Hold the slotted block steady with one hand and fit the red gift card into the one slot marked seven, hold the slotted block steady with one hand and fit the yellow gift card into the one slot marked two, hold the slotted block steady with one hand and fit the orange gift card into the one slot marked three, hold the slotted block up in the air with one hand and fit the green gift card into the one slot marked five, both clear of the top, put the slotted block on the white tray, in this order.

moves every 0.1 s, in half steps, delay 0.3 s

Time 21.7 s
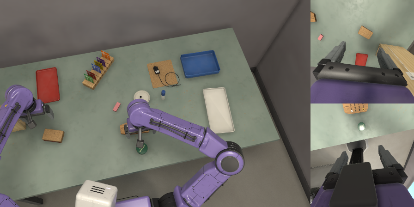C566 R489775341500600500598500520094e564730304 L379786360500600500402500481094e371717278

hold
B505500500
B516500500
B531500500
B544500500
B553500500
B556500501
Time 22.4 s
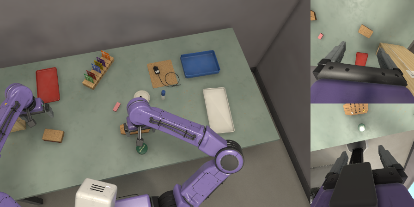C566 R489774344500600501598500520094e564730307 L379785363500600501402500481094e370717281

B554500501
B546500500
B534500500
B519500500
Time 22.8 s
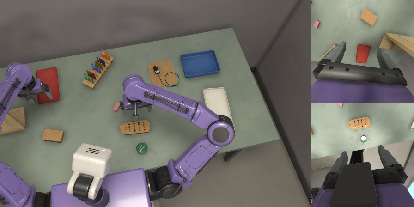C566 R484775368500600500598500520094e560730328 L374787388500600500402500480094e366717302

hold
hold
hold
hold
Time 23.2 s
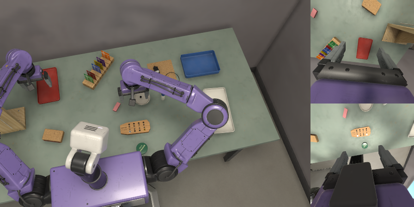C566 R481775381500600499598500520094e557730343 L371787400500600500402500480094e363717317

hold
R498502507500500500460 L514510507500500494500
R498498507500498500460 L533514506501498487500
R494498510500496500460 L558526510502496477500
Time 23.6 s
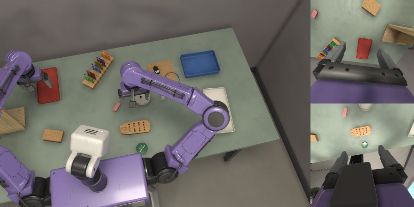C566 R481775379500600500598500520094e557730343 L372786399500600500402500480094e363717317

R490498519500494500460 L576538516504494466500
R487500530500492500464 L592548522504494460500
R485498537500490500500 L597550525503492456500
R482498542500490500500 L599542522503490456500
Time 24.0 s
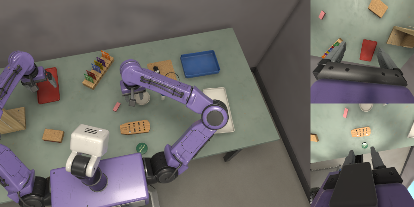C566 R481775381500600500598500521034e556730344 L378789400509600501403509479094e363718318

R479498547502488500500 L596532521503488456500
R477498549502486500500e467502531 L594524519503486456500
R476500552502486500500e465506534 L590520520503484456500
R476502553500486500500 L584516522501482456500
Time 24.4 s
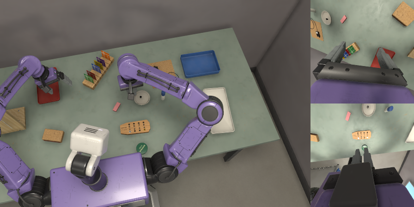C566 R478774387500600500596500527013e552729347 L396798404534594504410534474094e360723323

R476504553502486500500 L580512523499482457500
R476504552502484500500 L574506522499480457500
R475506550502484500500 L568500522498478459500e473542515
R475506550502484500500 L559498522498476459500
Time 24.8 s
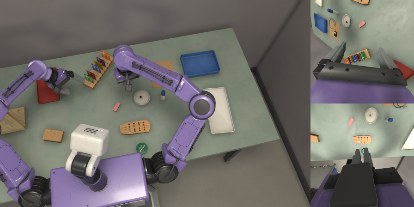C566 R474774397501600500594500535013e546729353 L411801408557582509425556466094e356729327

R474510550502484500500 L555496523496474462500
R474512550502484500500e462520530 L548496525495474462500
R474514550502484501500 L542494526493472463500
R473514548502482501500 L532494529491472465500
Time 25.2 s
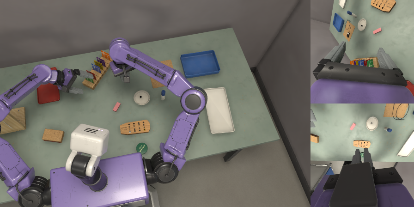C566 R470775406501600501590499544013e538730358 L423802412574565517446572456094e352736330

R473516548502482500500 L528492528491470465500
R470518545502482500500 L522492529490470468500
R470522545502482500500 L516494529490470468500
R470524543500482500500 L507498529488468470500
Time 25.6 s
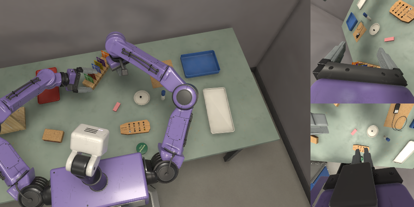C566 R465778415501600501584499554013e531734363 L431801417583549527471579445094e349743332

R472526542500482500500 L499502529486468470500
R471528540500482500500e458532523 L495504528484468471500
R471530538502482500500 L491504529483468473500
R468532537502480500500 L487508528481468474500
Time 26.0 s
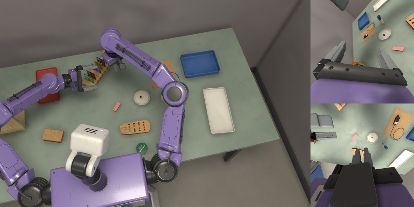C566 R459782424501600501577498564013e521738368 L433800423584534542501577436094e345752333

R470532535502480500500 L482512527481468476500
R469534533500480502500 L477518524480468476500
R469538531500480502500 L473522523478466479500
R470540528500480500500 L469524522478466479500
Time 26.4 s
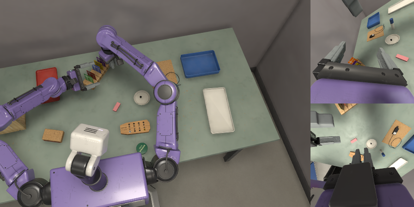C566 R454787430501600501570498572013e515743371 L432801427580527553523568430094e343758333

R471542526500480500500 L466526521476468479500
R471542522500480500500 L465532515474468480500
R472544520500482500500 L462536512475468482500
R475548517500484500500 L459542508473468482500
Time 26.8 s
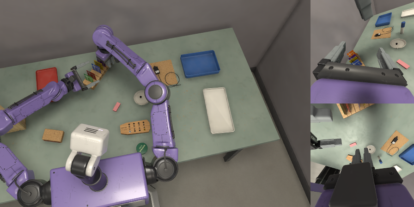C566 R449794436501600501560499580013e506748373 L427805432572525565546554429094e339766332

R479550514500486500500 L456544505473468484500
R484552510500490502500 L457546501471470485500
R491552506500492500500 L458548498469470485500
R497548503e501528506 L457550492469472485500
